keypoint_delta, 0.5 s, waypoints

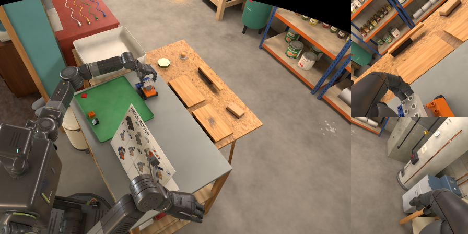R 66 853 253, 0 100 0, 100 0 3, 96, tips 15 -12 123, 21 106 124, 4 106 125, -13 107 122, -28 104 102. L -99 1179 1109, 0 100 0, -87 0 -49, 57, tips 16 -13 124, 24 -85 125, 7 -85 125, -10 -43 56, -22 -42 51. Base. Camera 1298, 5 81 58, 100 -6 0

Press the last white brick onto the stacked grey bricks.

R500500500 L501481500512499507486499492t504454484i497525496m498525493r500501500l501501501 B500500500
